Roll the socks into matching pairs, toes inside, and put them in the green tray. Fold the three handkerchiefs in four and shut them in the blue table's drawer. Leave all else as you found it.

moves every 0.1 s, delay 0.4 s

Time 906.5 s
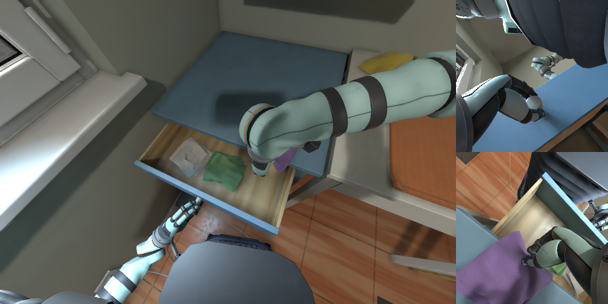C562 R526599297536570561464571440000t513531606i517542605m504543606e584528284 L471621266574514566490599491027t514478605i518441605m503437605e407599183 E509541

R495513485488497507500
R496513487490498506500
R496513487491498505500
R496513488491497505500
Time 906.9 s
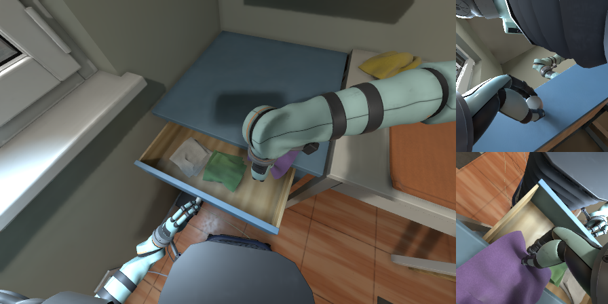C562 R524604292528581551461558429000t513531606i517542605m504543606e587534284 L471621266574514566490599491027t514478605i518441605m503437605e407599183 E509541

R496513488491497505500
R496514488491498504500
R496515487490498505500
R496515487489498505500
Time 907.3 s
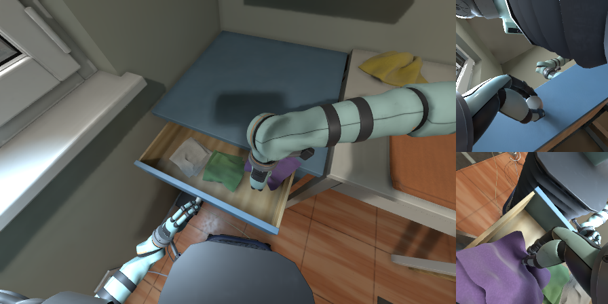C562 R522610287521589540459545421000t513531606i517542605m504543606e589540283 L471621266574514566490599491027t514478605i518441605m503437605e407599183 E509541

R496513488490499505500
R496510490492500504500
R498505494496500502500
hold
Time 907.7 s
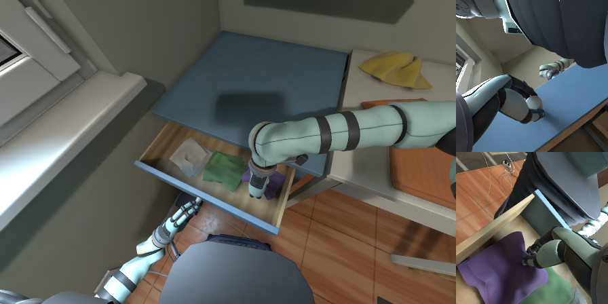C562 R520617281513595527460530414000t513531606i517542605m504542606e590548282 L471621266574514566490599491027t514478605i518441605m503437605e407599183 E509541

hold
hold
hold
hold
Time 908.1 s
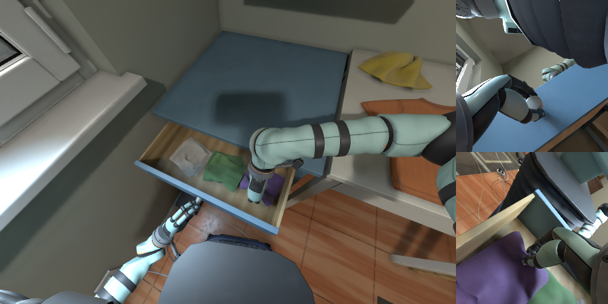C562 R519622278508598518459520411000t513531606i517542605m504542606e590554281 L471621266574514566490599491027t514478605i518441605m503437605e407599183 E509541

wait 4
R499500498499500500500
R498502497499500501500
R497505496498500501500
R496506495498500501500
R497506495498500501500
R497507495
R497506495499500501500
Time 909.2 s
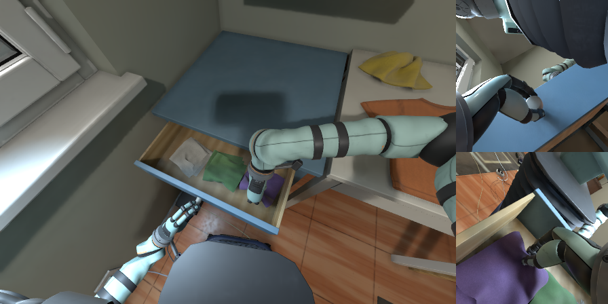C562 R518623277507598516459518411000t513531606i517542605m504542606e590556281 L471621266574514566490599491027t514478605i518441605m503437605e407599183 E509541

R498505496499500501500
Lt500479493i499514496
hold
hold
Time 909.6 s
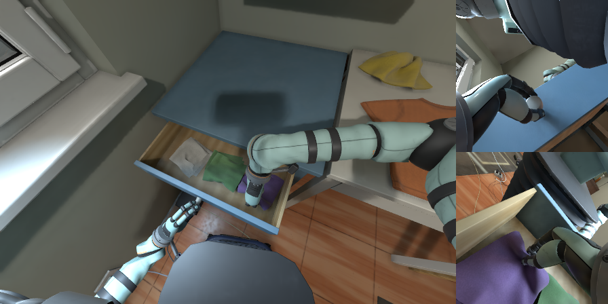C562 R517626275506599514459515410000t513531606i517542605m504542606e589558281 L471621266574514566490599491027t514478605i518441605m503437605e407599183 E509541

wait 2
Rt501517494i500490496m500496497
R500501499500501499500t501510497i500497499m500500499
R500501499501501499500t500498499i500507500m500508500
R500500499t500503499i499503500m500503500
R500499499501501500500t500497499i499508499m500508500
R500498499t500499499i500503499m500502499
